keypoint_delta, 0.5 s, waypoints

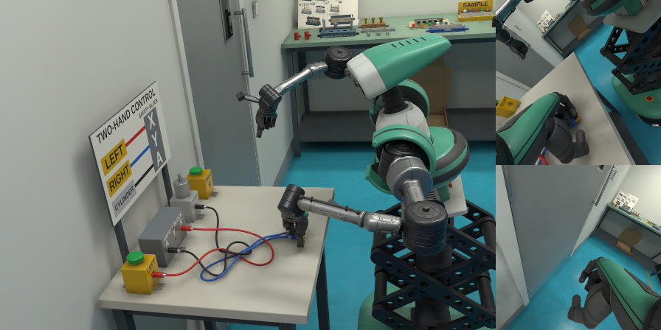R -52 794 1886, -26 97 1, 6 0 100, 14, tips 17 27 107, 17 68 108, 7 43 74, -10 40 66, -21 39 60. L 51 892 1314, -4 100 0, -15 0 -99, 14, tips 17 -27 107, 17 -67 108, 6 -44 74, -10 -41 66, -22 -40 59. Base. Camera 892, -5 43 90, 99 12 0

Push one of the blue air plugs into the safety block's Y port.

R500501500499499495500499504t500500500i500500500m500500500r500500500l500500499 L471502507536499492529499501t500500500i500501500m500500499r500500500l500500499 B500500499
